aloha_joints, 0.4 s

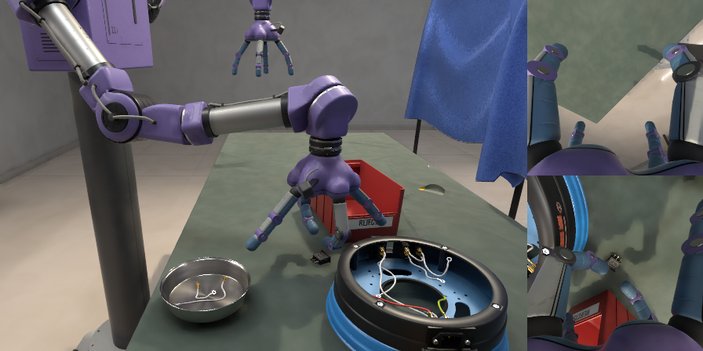R joints 33 12 66 53 -124 -79, 663 -377 798, 0 -1 -100, -47 88 0, 36, tips 0 -28 163, 145 0 159, 0 28 163, -146 0 157. L joints -11 129 122 -81 71 -81, 444 405 1091, 0 0 -100, 0 -100 0, 195, tips 0 110 179, 110 0 179, 0 -110 179, -110 0 179. Camera 632 -1030 1152, -12 94 -32, 99 13 0
[-0.200, 2.256, 2.128, -1.405, 1.235, -1.421, 1.00, 0.000, 0.110, 0.179, 0.110, 0.000, 0.179, 0.000, -0.110, 0.179, -0.110, 0.000, 0.179, 0.580, 0.208, 1.154, 0.926, -2.167, -1.386, 0.18, 0.000, -0.028, 0.163, 0.145, 0.000, 0.159, 0.000, 0.028, 0.163, -0.146, 0.000, 0.157]

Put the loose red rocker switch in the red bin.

[-0.199, 2.255, 2.129, -1.407, 1.236, -1.420, 1.00, 0.000, 0.110, 0.179, 0.110, 0.000, 0.179, 0.000, -0.110, 0.179, -0.110, 0.000, 0.179, 0.569, 0.199, 1.097, 0.839, -2.054, -1.296, 0.19, 0.000, -0.028, 0.163, 0.147, 0.000, 0.158, 0.000, 0.028, 0.163, -0.146, 0.000, 0.157]
